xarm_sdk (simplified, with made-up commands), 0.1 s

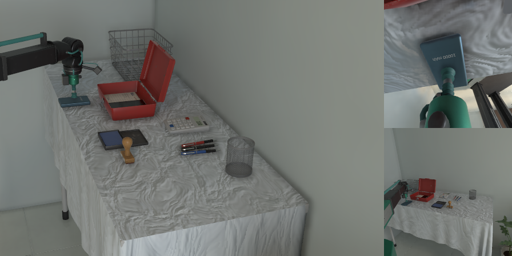R 212 858 27, 0 0 -100, 71 -71 0, 40. Camera 1355 -732 815, -35 84 -43, 92 40 4
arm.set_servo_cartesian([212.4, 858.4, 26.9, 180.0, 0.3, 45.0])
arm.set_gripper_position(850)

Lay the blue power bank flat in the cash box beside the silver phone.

arm.set_servo_cartesian([212.3, 858.5, 15.7, 180.0, 0.2, 45.0])
arm.set_gripper_position(0)
